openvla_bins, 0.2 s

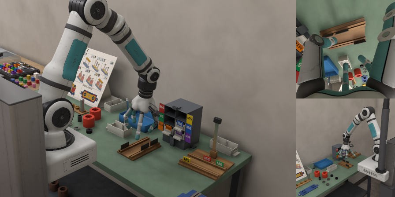R -35 118 1629, -15 88 45, -91 -30 28, 79, tips 0 -48 146, 113 -36 129, 28 38 147, -28 38 147, -112 -37 130. Base. Camera 852, 4 -92 -38

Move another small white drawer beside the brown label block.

118 126 139 128 85 105 127 128 128 128 128 128 128 128 128 128 128 128 128 128 128 128 128 128 128
